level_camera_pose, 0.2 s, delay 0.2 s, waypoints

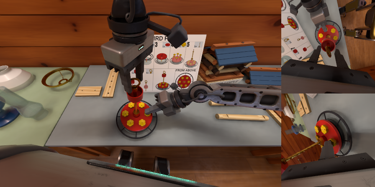R 33 372 195, -76 65 -1, 65 76 2, 0. L -19 193 194, 0 100 0, -54 0 -84, 45. Base. Head 10 52. Camera 445, 0 78 62, 100 0 0
R508593299424565499565576502000 L495548298500600500446500416045 B500500500 E500500

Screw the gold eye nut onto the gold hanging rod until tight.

R509595299426567499567574502000 L495548299500600500445500416009 B499500500 E500499
